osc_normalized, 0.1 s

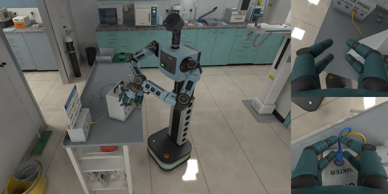R 326 -109 915, 18 10 -98, 75 63 21, 3, tips 19 -10 130, 19 9 130, -19 14 130, -19 -14 131. L 557 70 1131, 53 -24 -81, -17 -97 17, 25, tips 19 21 131, 19 -21 131, -19 -21 131, -19 20 132. Base. Camera 951 1003 1928, -42 -68 -60, -84 54 -1

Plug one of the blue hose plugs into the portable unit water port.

[0.001, -0.004, -0.005, 0.000, 0.000, 0.000, 0.48, -0.002, -0.013, -0.002, 0.000, 0.012, -0.001, 0.000, 0.008, -0.001, 0.000, -0.011, -0.002, 0.003, -0.005, -0.001, 0.000, 0.000, 0.000, 0.55, 0.000, 0.000, 0.000, 0.000, 0.000, 0.000, 0.000, 0.000, 0.000, 0.000, 0.000, 0.000, 0.000, 0.000, 0.000]
